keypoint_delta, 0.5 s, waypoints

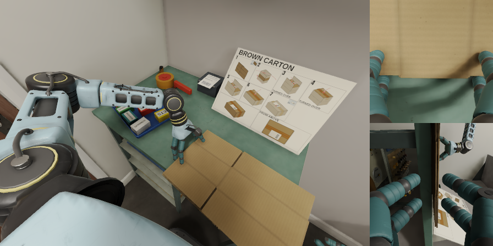R 384 546 12, -77 0 64, 0 -100 0, 26, tips 19 -21 131, 19 21 131, -19 21 131, -19 -21 131. L 18 527 329, 27 93 -24, -67 0 -75, 112, tips 19 66 131, 19 -66 131, -19 -67 131, -19 66 131. Base. Head 34 49. Camera 546, 0 75 66, 100 0 0

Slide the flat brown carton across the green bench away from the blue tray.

R467499512505495507505504506t500500500i500500500m500500500r500500500 L470465520525494497508490488t500492500i500507500m500507500r500493500 B500500500
